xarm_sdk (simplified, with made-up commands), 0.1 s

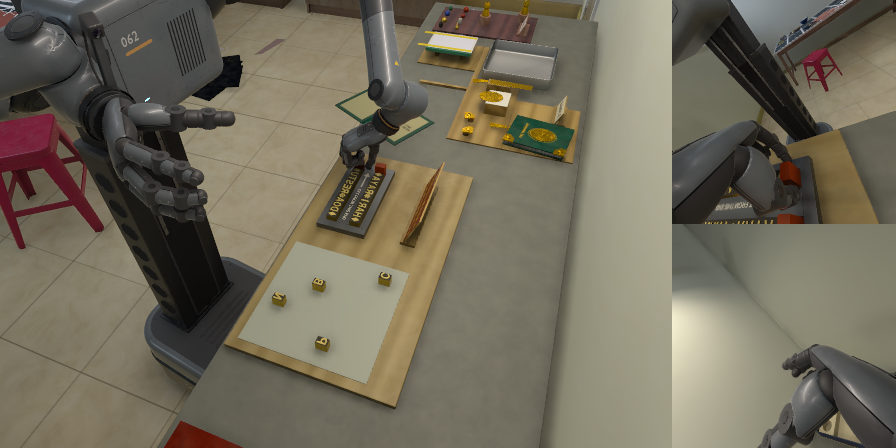R 515 -279 522, 89 43 -12, 44 -90 4, 96, tips 17 -13 122, 29 106 123, 6 107 125, -18 107 121. L 374 259 49, -2 2 -100, 85 53 0, 17, tips 17 -23 124, 26 -69 125, 6 -44 71, -13 -41 63. Camera 864 -556 849, -39 56 -73, 85 53 -5
right.set_servo_cartesian([514.8, -279.2, 522.4, 163.3, -82.5, 42.5])
right.set_gripper_position(850)
right.move_thumb(16.8, -12.7, 121.9)
right.move_index(29.1, 106.0, 123.5)
right.move_middle(5.6, 107.0, 124.6)
right.move_ring(-18.0, 106.8, 121.1)
left.set_servo_cartesian([373.7, 258.9, 48.7, -179.8, -1.6, 122.2])
left.set_gripper_position(152)
left.move_thumb(17.0, -23.1, 123.8)
left.move_index(25.6, -69.4, 124.8)
left.move_middle(5.6, -44.2, 71.5)
left.move_ring(-13.3, -41.2, 63.1)

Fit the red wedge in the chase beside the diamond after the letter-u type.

right.set_servo_cartesian([514.7, -279.3, 522.4, 163.2, -82.5, 42.5])
left.set_servo_cartesian([373.9, 258.8, 60.6, -179.9, -1.5, 122.3])
left.set_gripper_position(165)
left.move_thumb(17.0, -21.1, 123.8)
left.move_index(25.6, -71.5, 124.8)
left.move_middle(5.6, -44.2, 73.8)
left.move_ring(-13.3, -40.7, 66.5)
